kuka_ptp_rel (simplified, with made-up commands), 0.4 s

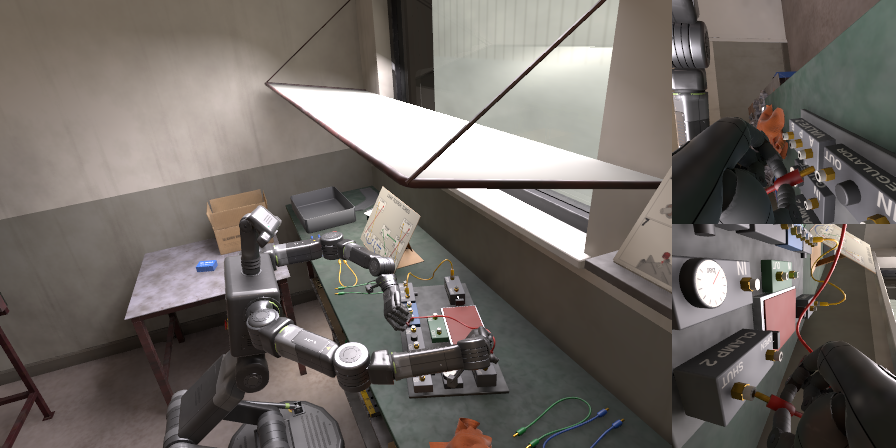R joints 102 56 -88 42 140 -68 -131, 677 -471 106, 73 2 -68, -2 100 0, 1, tips 18 35 106, 18 56 109, 6 45 63, -10 44 56, -22 42 51. L joints 99 -3 -84 71 110 -41 -87, 510 -266 111, 51 -52 -68, 71 70 0, 1, tips 18 -35 106, 19 -56 108, 7 -45 62, -10 -43 55, -22 -42 50. Torso joints 179. Base. Camera 98 -1286 1025, 19 89 -42, 96 -27 -13

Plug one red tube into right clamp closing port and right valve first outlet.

R: PTP_REL {A1 -0.14, A2 2.84, A3 0.24, A4 4.30, A5 -0.48, A6 1.06, A7 1.10}
R: GRIP(0.5)
R: SET_thumb({thumb_x 0.1, thumb_y 6.2, thumb_z -5.6})
R: SET_index({index_x 2.0, index_y -6.7, index_z -4.9})
L: GRIP(0.6)
